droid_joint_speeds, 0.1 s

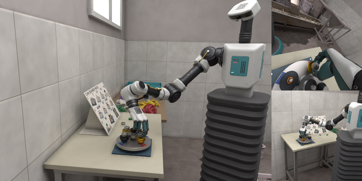R joints 31 31 75 63 -97 -69, 505 -357 950, 0 -1 -100, 37 93 -1, 23, tips 15 28 124, 24 66 126, 6 67 125, -10 40 64, -21 39 57. Torso joints 450. Base. Camera 1339 200 1379, -80 -57 -20, -59 81 2

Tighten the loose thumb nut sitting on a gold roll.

[-0.61, 0.00, 0.80, -0.79, 0.85, 2.00, 0.92, 0.003, 0.007, -0.011, 0.000, 0.000, 0.000, 0.001, -0.018, -0.007, 0.000, -0.001, -0.013, 0.004, -0.003, -0.012, 0.000, 0.000, 0.000, 0.01]
